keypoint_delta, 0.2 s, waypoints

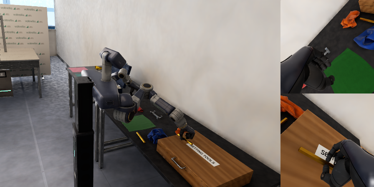R 367 796 1298, 0 100 0, 91 0 41, 2, tips 18 34 107, 20 57 108, 6 45 63, -10 43 56, -22 41 51. L 12 702 1756, 0 100 0, -96 0 -29, 25, tips 15 -27 124, 21 -66 125, 4 -67 125, -13 -67 121, -28 -69 109. Base. Camera 1799, 3 35 94, 100 -8 0

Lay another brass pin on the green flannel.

R500499500504501502496501498t500508496i501492496m500500500r500500500l501500501 L500500500496500499504500501t500505501i499492502m500506497r500503498l501501500 B500500500
